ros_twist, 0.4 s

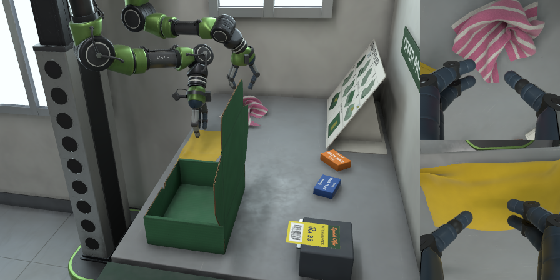R 349 -60 77, 1 -2 -100, -6 100 -2, 44, tips 0 -31 145, 12 30 146, -12 30 147. L 449 205 132, 0 0 -100, 86 50 0, 36, tips 0 27 145, 12 -26 147, -12 -26 146. Base. Camera 742 -1300 724, -24 85 -47, 97 25 -5

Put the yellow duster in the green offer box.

right_twist: {linear: {x: 0.001, y: 0.001, z: 0.000}, angular: {x: 0.01, y: 0.00, z: -0.02}}
right_gripper: {position: 0.044}
right_thumb: {thumb_x: 0.000, thumb_y: 0.000, thumb_z: 0.000}
right_index: {index_x: 0.000, index_y: 0.000, index_z: 0.000}
right_middle: {middle_x: 0.000, middle_y: 0.000, middle_z: 0.000}
left_twist: {linear: {x: 0.001, y: 0.002, z: 0.000}, angular: {x: 0.00, y: 0.00, z: 0.00}}
left_gripper: {position: 0.037}
left_thumb: {thumb_x: 0.000, thumb_y: 0.000, thumb_z: 0.000}
left_index: {index_x: 0.000, index_y: 0.000, index_z: 0.000}
left_middle: {middle_x: 0.000, middle_y: 0.000, middle_z: 0.000}
cmd_vel: {linear: {x: 0.000, y: 0.000}, angular: {z: 0.000}}
